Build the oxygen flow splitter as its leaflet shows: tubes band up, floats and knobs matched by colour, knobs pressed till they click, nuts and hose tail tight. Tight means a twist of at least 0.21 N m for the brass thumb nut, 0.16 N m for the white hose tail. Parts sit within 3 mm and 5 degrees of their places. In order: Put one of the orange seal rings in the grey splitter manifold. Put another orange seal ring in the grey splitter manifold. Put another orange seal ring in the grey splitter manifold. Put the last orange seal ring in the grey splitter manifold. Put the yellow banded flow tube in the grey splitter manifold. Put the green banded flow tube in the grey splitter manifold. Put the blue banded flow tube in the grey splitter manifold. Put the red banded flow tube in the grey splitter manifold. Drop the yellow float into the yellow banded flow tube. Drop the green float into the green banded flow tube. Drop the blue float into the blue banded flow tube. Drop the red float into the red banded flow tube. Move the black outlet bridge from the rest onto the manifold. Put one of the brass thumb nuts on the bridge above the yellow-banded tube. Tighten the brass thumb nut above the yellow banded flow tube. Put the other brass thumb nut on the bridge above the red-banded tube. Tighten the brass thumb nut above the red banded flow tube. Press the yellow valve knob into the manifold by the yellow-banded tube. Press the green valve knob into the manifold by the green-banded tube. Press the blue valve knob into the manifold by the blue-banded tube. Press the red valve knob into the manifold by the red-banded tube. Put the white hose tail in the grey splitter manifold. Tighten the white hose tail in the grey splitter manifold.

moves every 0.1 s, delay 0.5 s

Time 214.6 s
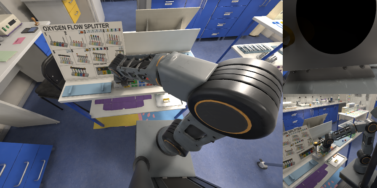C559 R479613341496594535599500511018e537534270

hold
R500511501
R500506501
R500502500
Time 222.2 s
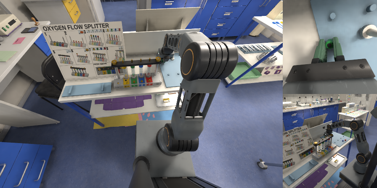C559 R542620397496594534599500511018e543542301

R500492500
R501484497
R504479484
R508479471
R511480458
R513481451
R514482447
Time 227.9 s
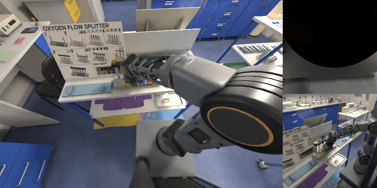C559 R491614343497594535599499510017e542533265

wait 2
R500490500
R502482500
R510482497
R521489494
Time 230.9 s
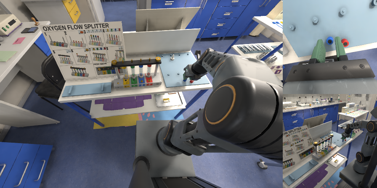C559 R574613350500594535600500502027e542533262

R500510500499500500500
R500508500
hold
R500502500
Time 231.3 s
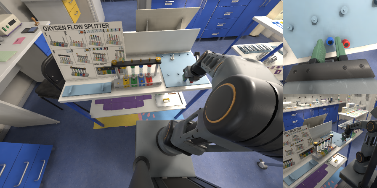C559 R574616350500594535600500502027e542533263

hold
R500500500500500500473
hold
hold
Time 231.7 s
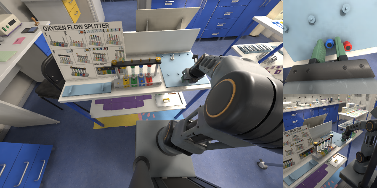C559 R574619350500594534600500502027e543533264

hold
hold
hold
hold
hold
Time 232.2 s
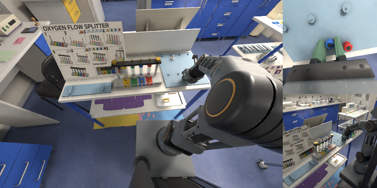C559 R574620350500594534600500502018e543533264

R500493500
R498486500
R488482498
R476483496500499500500
R463485494500498500500
R455486492500498501500
R450487492500498501500
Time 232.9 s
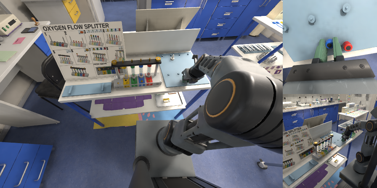C559 R574619350500594534600500502017e543533264

R449489492500498501500
R449491492500498500500
R448492492500498500500
R448494493500498501500
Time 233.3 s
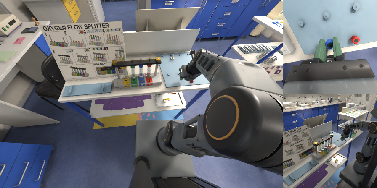C559 R564612349500594534600499503017e540534256

R448496494500498501500
R448498494500498501500
R448500495499498501500
R452502498499498501500
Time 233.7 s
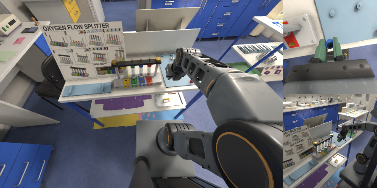C559 R543607345499594534600499506017e543535247

R459505501500498501500
R472507504
R484508506
R493505505
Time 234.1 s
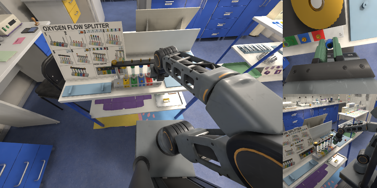C559 R521605343498594535600499508017e549535248

hold
hold
hold
R501505501
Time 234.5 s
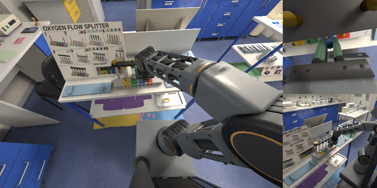C559 R505606343497594534599499510017e548534256

R501509500
R501510500
R500507500
R500506500
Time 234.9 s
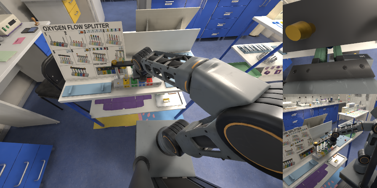C559 R503608344496594534599500511017e547534258

R500505500
R500504500
hold
hold
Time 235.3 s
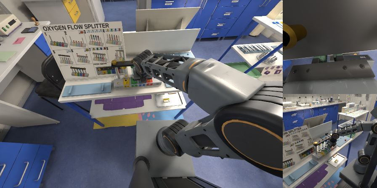C559 R503611344496594534599500511018e546533259

R500502501
R500505501
R500507501
R500509501
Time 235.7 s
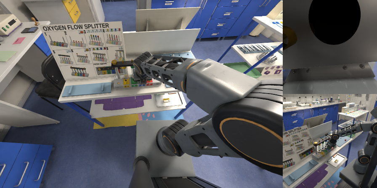C559 R503613344496594534599500511018e546533260

R500512501499500499500
R500514502
hold
hold
R500507501
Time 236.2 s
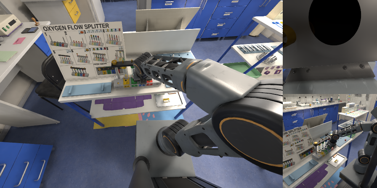C559 R503613344496594535599500511018e546533260

R500503500
R501499499
R501497499
R501496499
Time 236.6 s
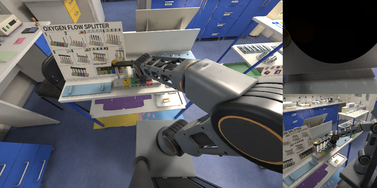C559 R503614345497593536599500510018e545533261

hold
hold
R500500500
hold
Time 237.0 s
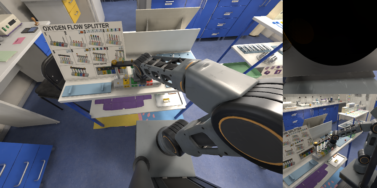C559 R503613344497594535599500511017e546533260

hold
hold
R500500499500500500510
hold
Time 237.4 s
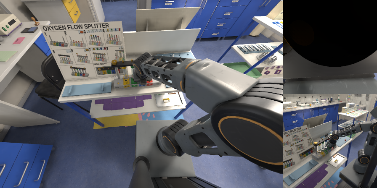C559 R503614344497594534599499511017e545533260

hold
hold
hold
hold
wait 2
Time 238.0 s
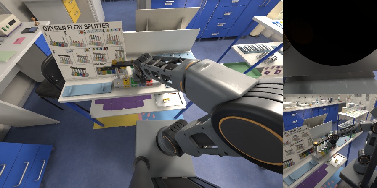C559 R503614344497594535599500511017e545533260

R501490500
R502482500
R509482496
R519489493500500500506
R534494495
R545497499
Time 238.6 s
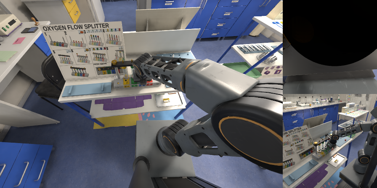C559 R503614344497594535599499511027e545533260

R551500502
R552501503
R553503504
R553503505
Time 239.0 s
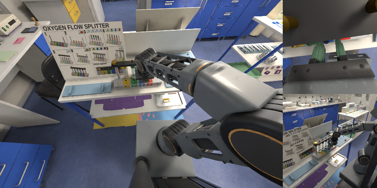C559 R507607342497594535599500511027e548534255

R553503505
R552503505
R552503505
R553503505
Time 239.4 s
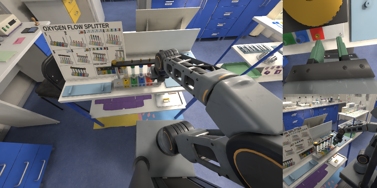C559 R527607342496594535599500511033e547535246

R553503505
R551504505
R546506505
R539507504
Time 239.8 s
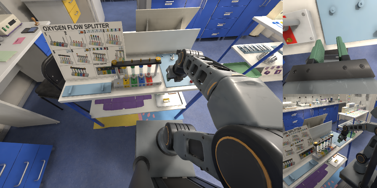C559 R549608344496594535599500511033e541535247

R528508503
R517508502500500500500
R508505501
hold
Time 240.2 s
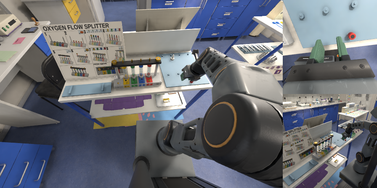C559 R574609346496594534599500511033e540533259

hold
hold
R500506500
R500511500
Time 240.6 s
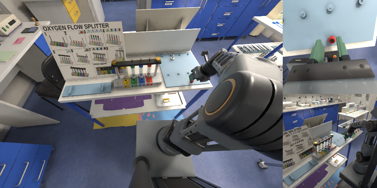C559 R584613347496594534599500511033e543533264

R500513500
R500512500
R500510500
R500508500
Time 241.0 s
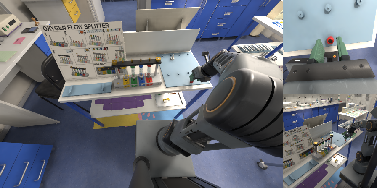C559 R584613347496594535599500511033e543533264

R500505500
hold
hold
R500500500500500499467
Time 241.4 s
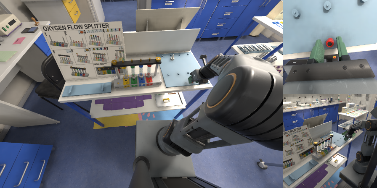C559 R584618347496594534599500511033e544533266

hold
hold
hold
hold
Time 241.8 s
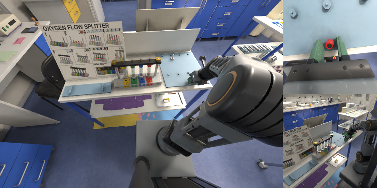C559 R584620347496594534599500511033e545533267

hold
hold
hold
hold
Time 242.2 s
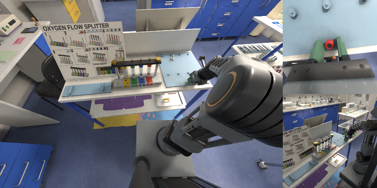C559 R584620347497594534599499511030e545533267

hold
R500493500
R498486499
R489484499
R478486499
R465488497
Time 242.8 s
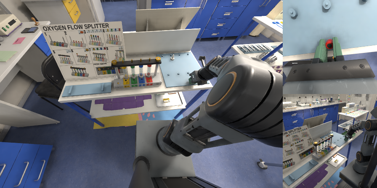C559 R584620347497594534599499511017e545533267

R455490496
R450492496
R449493496
R449493495
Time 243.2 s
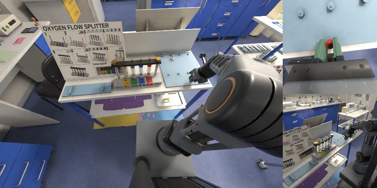C559 R580614347497594534599499511017e542533262

R449493496
R449494496
R449495496
R449495497
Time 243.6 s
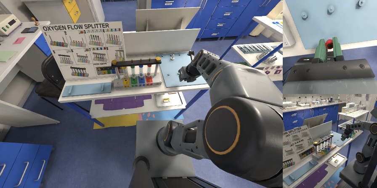C559 R559610345498594534599498511017e539534251

R450495498
R455498500
R462500503
R473503505
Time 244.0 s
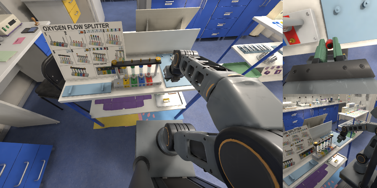C559 R541608344498594535599498511017e543535246

R484505506
R493504505
R498501502500500501500
R500500500
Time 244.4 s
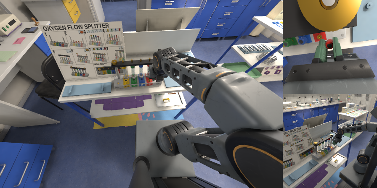C559 R521606343498594535599499511017e548535248

hold
hold
hold
R500505500
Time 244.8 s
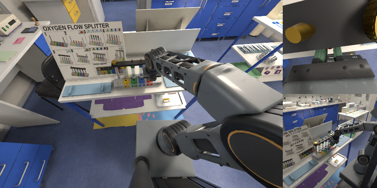C559 R515608345497594534599499511017e547534254

R500509500
R500509501
R500506501
R500506500
R500505500
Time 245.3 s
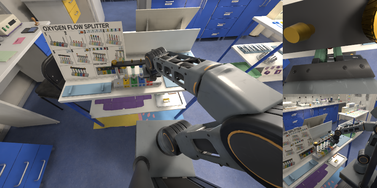C559 R515608345496594534599500511017e547534254

R500506500
hold
hold
hold
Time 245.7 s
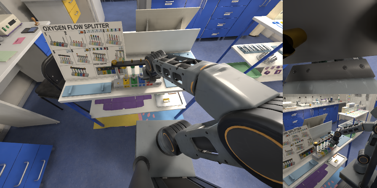C559 R515611346496594535599500511017e547534255

R500502500
R500505501
R500507501
R500509501
R500512502
R500514502
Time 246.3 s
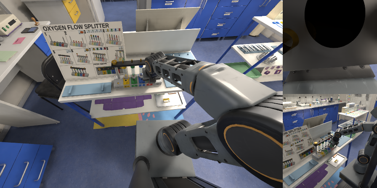C559 R515613345496594535599500511017e547534256

hold
hold
R500508501
R500504500
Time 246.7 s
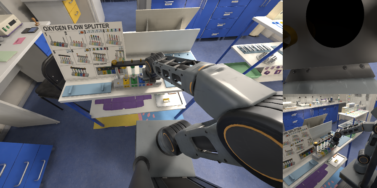C559 R515613346496593536599500511017e546534256

R500501500
R500498499499500500500
R500497499
hold
hold
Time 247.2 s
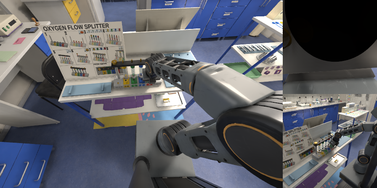C559 R515613346496593536599500511017e546534256

R500500500
hold
hold
hold
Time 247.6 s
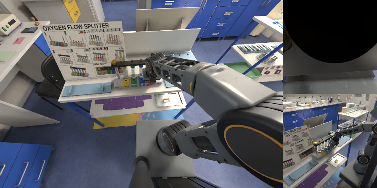C559 R515613345496594535599500511017e547534255

R500500500500500500510
hold
hold
hold
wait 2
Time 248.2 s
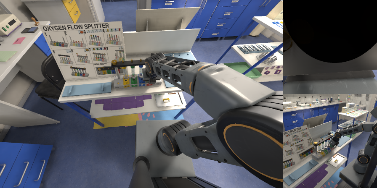C559 R515613345496594535599500511017e547534256

hold
hold
R500491499
R502482499
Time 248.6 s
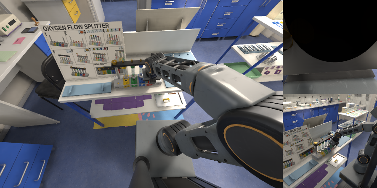C559 R515613345496594535599500511027e547534256

R510481496
R522486493501500500514
R537490496502500501500
R548493502503500501500
R551496514503500500500
